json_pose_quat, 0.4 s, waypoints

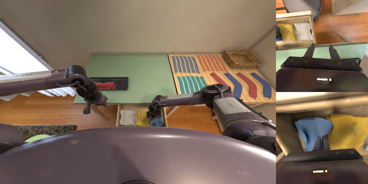R 322 -130 690, -1 -7 -100, -2 100 -7, 8. L 344 238 932, 0 0 -100, 17 99 0, 50. Base. Head 0 60. Camera 122 1 1505, 49 0 -87, 0 -100 0
{"right": {"position": [0.322, -0.130, 0.690], "rotation": [0.003, 0.008, -0.999, 0.036], "gripper": 0.008}, "left": {"position": [0.344, 0.238, 0.932], "rotation": [0.001, -0.086, -0.996, 0.000], "gripper": 0.050}, "base": [0.000, 0.000, 0.000], "head": [0.001, 1.051]}

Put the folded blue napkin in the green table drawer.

{"right": {"position": [0.323, -0.125, 0.695], "rotation": [0.003, 0.008, -1.000, 0.001], "gripper": 0.024}, "left": {"position": [0.344, 0.239, 0.932]}, "head": [0.001, 1.049]}
